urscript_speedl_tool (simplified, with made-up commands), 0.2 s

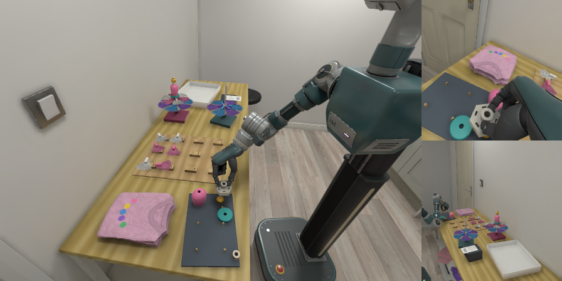R 54 509 440, 2 92 -40, -100 -1 -6, 8, tips 16 30 124, 15 61 125, 6 44 66, -10 40 59, -21 41 53. Base. Camera 634, 1 60 80, 100 -2 0

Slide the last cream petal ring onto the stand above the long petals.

speedl(in_tool([-0.192, -0.030, -0.181, 0.01, -0.01, -0.01]), a=5)
rq_move(255)
set_thumb([-0.001, -0.010, 0.005])
set_index([0.000, 0.009, 0.003])
set_middle([0.000, 0.003, -0.006])
set_ring([0.000, 0.000, 0.000])
set_little([-0.002, 0.000, -0.007])
set_base([0.000, 0.000, 0.00])
